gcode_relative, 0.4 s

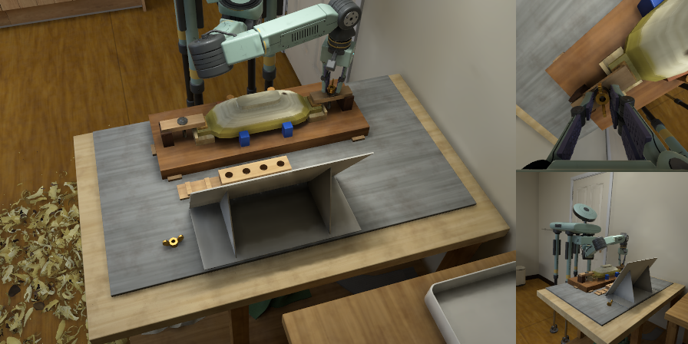R 500 205 142, 0 0 -100, -60 -80 0, 26. Base. Camera 1520 -328 1120, -60 18 -78, 28 96 1

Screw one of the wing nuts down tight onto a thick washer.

G91 G1 X-1.1 Y0.3 Z-0.2 A0.2 B0.0 C49.4 S64.4
